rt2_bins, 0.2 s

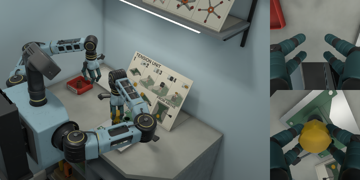R 428 -33 929, 0 0 -100, 51 86 0, 34, tips 20 -25 129, 19 25 130, -19 25 130, -19 -26 130. L 487 262 957, 0 0 -100, 6 -100 0, 32, tips 19 24 131, 19 -24 131, -19 -24 131, -19 25 131. Base. Camera -365 -979 1954, 57 59 -58, 75 -66 6

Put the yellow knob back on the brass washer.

0 129 128 126 128 128 128 209 128 128 128 128 128 128 128 128 128 128 128 128 128 128 128 128 128 128 183 128 128 128 128 128 128 128 128 128 128 128 128 128 128 128
